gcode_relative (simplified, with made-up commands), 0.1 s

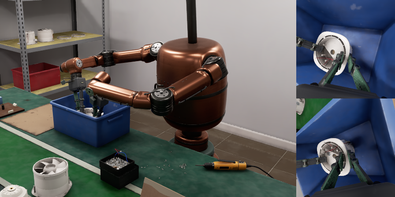R 616 -268 112, 9 43 -90, 27 -88 -39, 17. L 577 -140 110, -9 -42 -90, -28 88 -38, 17. Camera 1335 1463 857, -53 -78 -34, -83 56 3

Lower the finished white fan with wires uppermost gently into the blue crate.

T1 G91 G1 X0.0 Y0.0 Z0.0 A0.0 B0.0 C0.0 S48.2
T2 G91 G1 X0.1 Y0.0 Z-0.5 A0.0 B0.2 C0.0 S47.6
